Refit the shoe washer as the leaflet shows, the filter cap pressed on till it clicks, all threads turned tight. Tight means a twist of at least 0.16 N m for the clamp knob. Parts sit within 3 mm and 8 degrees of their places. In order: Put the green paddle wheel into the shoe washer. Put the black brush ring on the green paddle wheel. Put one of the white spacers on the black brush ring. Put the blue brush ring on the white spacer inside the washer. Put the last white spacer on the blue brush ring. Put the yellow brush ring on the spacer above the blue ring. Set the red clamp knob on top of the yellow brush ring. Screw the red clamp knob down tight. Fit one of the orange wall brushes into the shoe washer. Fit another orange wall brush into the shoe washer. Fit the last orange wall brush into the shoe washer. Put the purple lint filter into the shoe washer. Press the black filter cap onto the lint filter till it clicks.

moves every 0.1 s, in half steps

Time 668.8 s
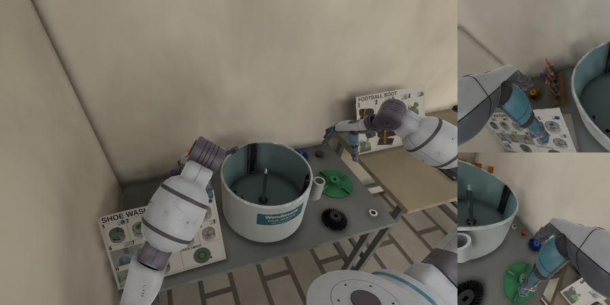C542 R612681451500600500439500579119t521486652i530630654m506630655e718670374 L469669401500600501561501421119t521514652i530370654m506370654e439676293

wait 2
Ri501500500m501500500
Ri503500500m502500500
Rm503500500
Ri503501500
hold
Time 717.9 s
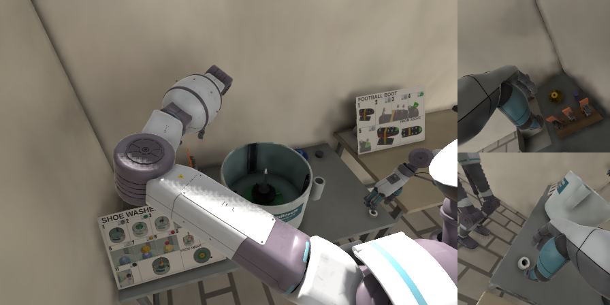C542 R659734419500600499403500475058t521519653i533597655m509597655e766633371 L459652444500600500597500525063t522484654i534401655m509401655e455592341

R500528500
hold
hold
hold
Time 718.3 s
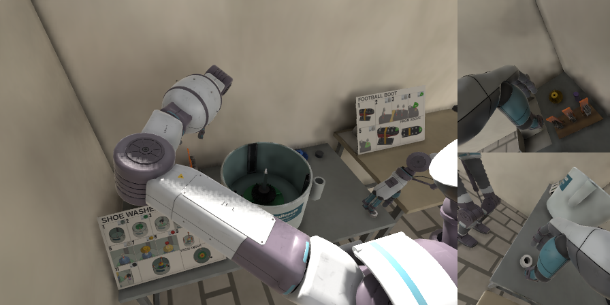C542 R660738419500600500403500475058t521519653i533597655m509597655e765634372 L459652444500600500597500525063t522484654i534401655m509401655e455592341

hold
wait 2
R500514500t500503500i500497500m500496500
R499526501t500505500i500495500m500495500
R497538500i500495500m500495500
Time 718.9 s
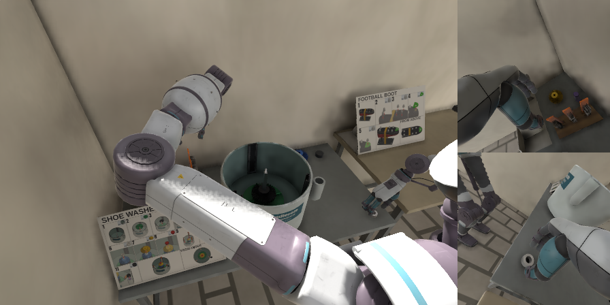C542 R659741419500600500403500475051t521522653i533593655m509593655e764635373 L459652444500600500597500525063t522484654i534401655m509401655e455592341

R499540501t500504500i500496500m500497500
R500538500t500503500i500498500
R500526500t500499500
R500516500t500501500i500499500m500499500
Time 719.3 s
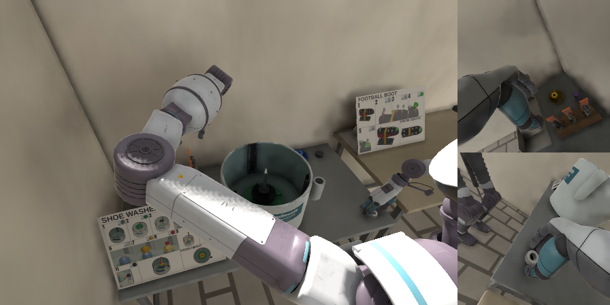C542 R659748419500600500403500475046t521525653i533591655m509591654e763637375 L459652444500600500597500525063t522484654i534401655m509401655e455592341

R500510500t500507499i500496499m500496499
Rt500501500i500499500m500499500
Ri500501500m500501500
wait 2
Rt500501500i500499500m500498500
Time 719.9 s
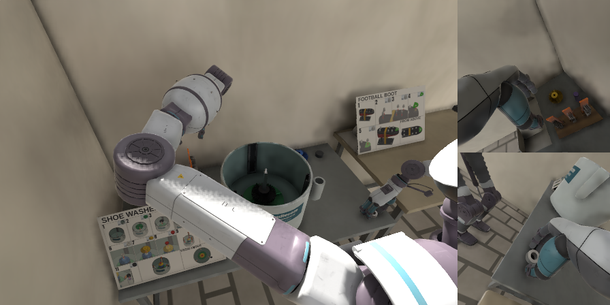C542 R659749419500600500403500475044t521526653i533590654m509590654e763638375 L459652444500600500597500525063t522484654i534401655m509401655e455592341

Rt500505500i500496500m500495500
hold
Rt500504500i500496500m500495500
Rt500503500i500496500m500495500
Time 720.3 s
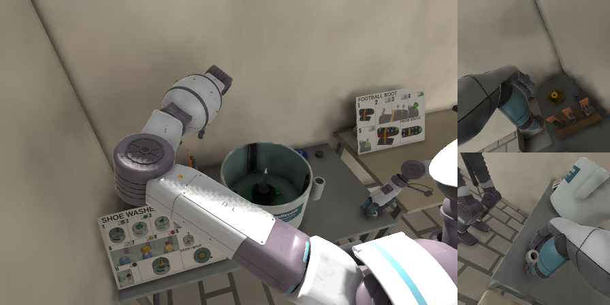C542 R659749419500600500403500475034t521531653i533586654m509584654e763638375 L459652444500600500597500525063t522484654i534401655m509401655e455592341

Rt500503500i500496500m500495500
Rt500504500i500496500m500495500
Rt500504500i500496500m500495500
Rt499500500i500501500m500499500
Rt500506498i500498499m500498498
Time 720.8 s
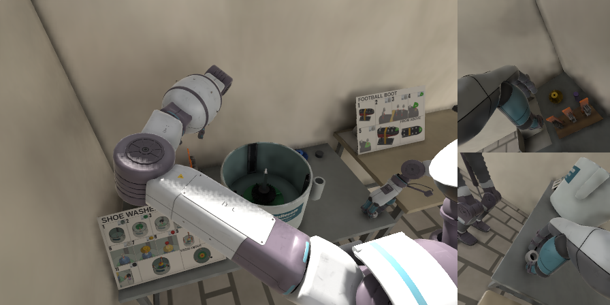C542 R659749419500600500403500475029t521532654i534582655m509580655e763638375 L459652444500600500597500525063t522484654i534401655m509401655e455592341

Rt501513497i499495499m500495498
Rt502518495i499492498m500492497
R500494500
R497462500i499491498m499491497e507482493
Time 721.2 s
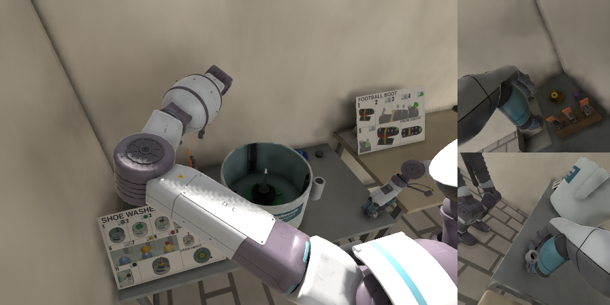C542 R659749419500600500403500475026t522535653i533582654m509580654e763638375 L459652444500600500597500525063t522484654i534401655m509401655e455592341

R496424502t501516496e514470483
R493398502
R487390499
R479388502
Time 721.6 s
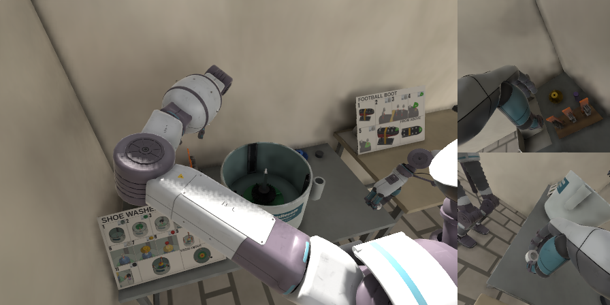C542 R658730419500600501403500475026t522535653i534581655m508579654e766632371 L459652444500600500597500525063t522484654i534401655m509401655e455592341

R472390504
R462394506
R452396507
R439402506e481482537
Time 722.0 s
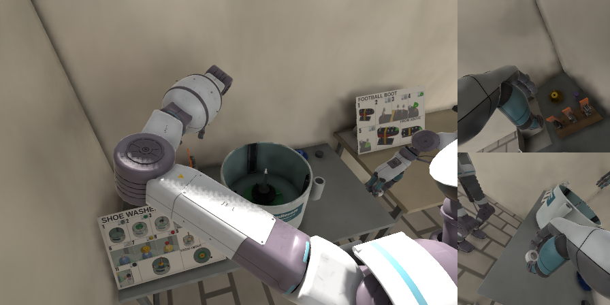C542 R650708420500600500403500475025t522535653i534581655m508579654e766629371 L459652444500600500597500525063t522484654i534401655m509401655e455592341

R431408507
R421416508
R415424509t500511498i499494498m500495498
R408432510m500494498
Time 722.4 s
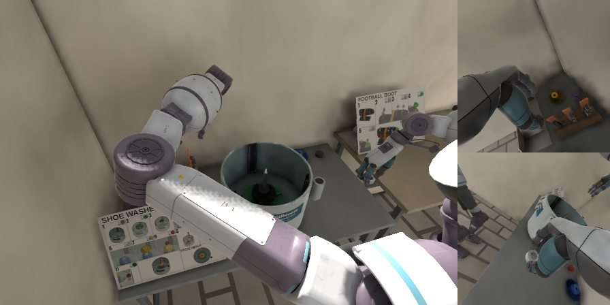C542 R635690421501600500403501475026t522534653i534581654m508579654e759626383 L459652444500600500597500525063t522484654i534401655m509401655e455592341

R403440510m500495498e439482580
R397448511e436480580
R396456509e429480579
R390462509t501513497m500494498e419484581
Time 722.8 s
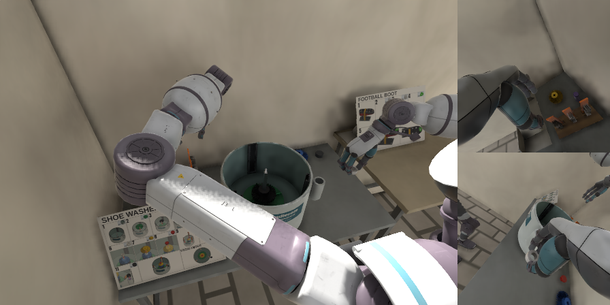C542 R615679423501600499403501475026t521534653i533581654m508579654e745622400 L459652444500600500597500525063t522484654i534401655m509401655e455592341

R389466511t501512497m500495498e415480576
R387474509500500503500t501514497m500494498e408482572
R389478511t501515496i499493498m500493497
R387486509t501517495i499492498m500492497
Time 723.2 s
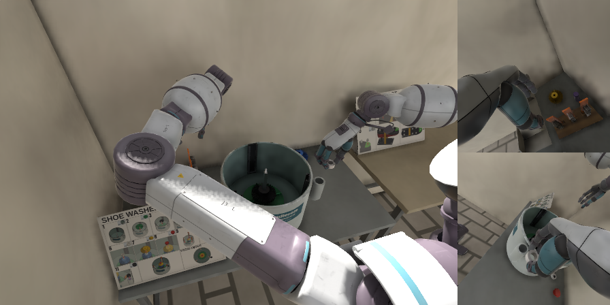C542 R592673426501600499403500475026t521534653i533581654m509579654e726618415 L459652444500600500597500525063t522484654i534401655m509401655e455592341

R386488511e400486557
R384492510
R386494511t501516496
R387500509e397494540
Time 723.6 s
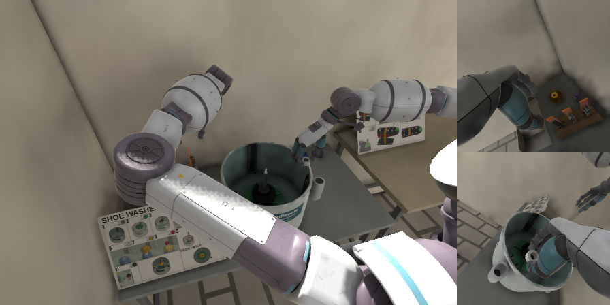C542 R571671428501600499403500475025t521534653i534581654m509579654e704616427 L459652444500600500597500525063t522484654i534401655m509401655e455592341

R387502509e394492535
R387506509e393496529
R389512511e396504523
R403524510503500503500e407510517
